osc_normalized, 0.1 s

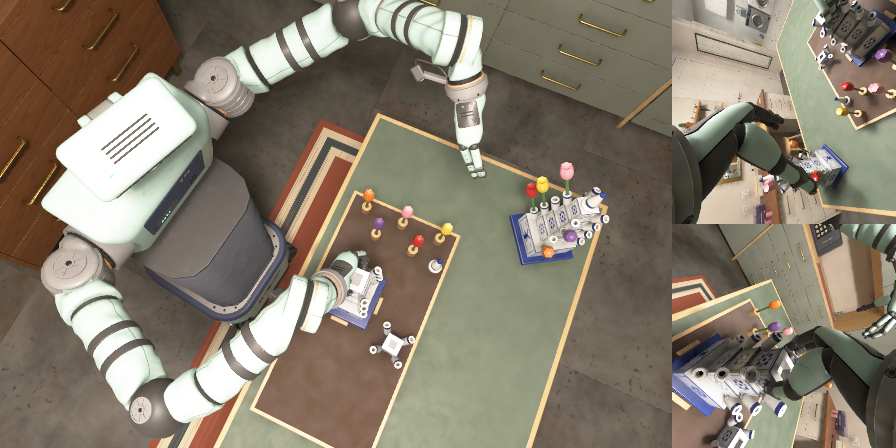R 532 30 193, 33 4 -94, -12 99 -1, 37, tips 12 15 104, 18 64 105, 4 65 105. L 604 322 314, 38 22 -90, -50 86 0, 81, tips 13 10 103, 18 -89 104, 3 -90 105. Base. Camera 590 -129 1102, -15 25 -96, 86 52 0

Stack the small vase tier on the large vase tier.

[-0.005, 0.002, 0.000, 0.000, 0.000, 0.000, 0.45, 0.000, 0.000, 0.000, 0.000, 0.000, 0.000, 0.000, 0.000, 0.000, 0.000, 0.000, 0.000, 0.000, 0.000, 0.000, -1.00, 0.000, 0.000, 0.000, 0.000, 0.000, 0.000, 0.000, 0.000, 0.000, 0.000, 0.000, 0.000]
